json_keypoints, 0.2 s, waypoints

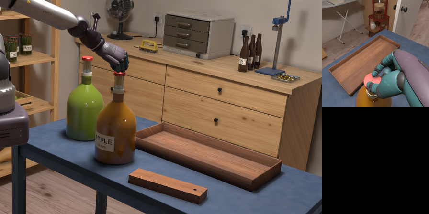R 626 250 1161, 44 37 -81, 65 -76 1, 5, tips 17 32 125, 16 61 125, 6 43 74, -10 40 66, -21 39 59. Camera -356 -1264 1589, 59 75 -30, 80 -60 8
{"arm": {"points": [572.2, 205.1, 1258.6, 617.4, 259.3, 1160.7, 633.7, 240.2, 1160.9], "thumb": [17.3, 32.1, 124.8], "index": [16.2, 61.2, 125.5], "middle": [6.2, 43.2, 73.9], "ring": [-9.6, 40.5, 65.7], "little": [-21.3, 39.0, 59.5]}}

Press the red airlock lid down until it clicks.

{"arm": {"points": [573.0, 208.3, 1241.1, 616.7, 261.7, 1142.2, 632.8, 242.7, 1142.2], "thumb": [14.0, 32.2, 123.7], "index": [15.6, 61.5, 125.6], "middle": [6.2, 43.2, 74.0], "ring": [-9.6, 40.5, 65.8], "little": [-21.1, 38.6, 59.2]}}
